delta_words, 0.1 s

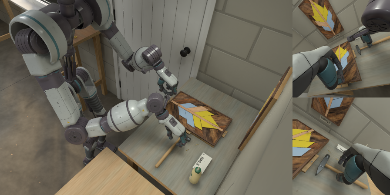R 182 984 627, 7 100 -5, 76 -9 -65, 35, tips 21 30 154, 34 86 154, 9 86 154. L 146 889 874, 1 100 0, -90 1 43, 0, tips 24 -49 132, 28 -66 135, 9 -54 85. Base. Camera 1897, 2 73 69, 100 -3 0

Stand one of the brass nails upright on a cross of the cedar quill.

R left 1 up 20 away 1 tipaway 0t500500500i500501500m500500501 L left 1 down 1 tipaway 0t500499500i500502499m500500500 B500500500
